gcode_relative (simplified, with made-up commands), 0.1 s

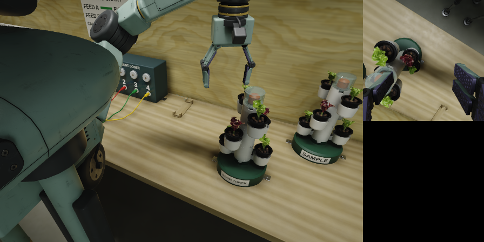R 499 -285 366, 0 -1 -100, -35 94 -1, 90. Base. Camera -35 -355 606, 77 28 -57, 33 -94 -1

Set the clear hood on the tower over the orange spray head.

G91 G1 X-11.2 Y11.9 Z-0.7
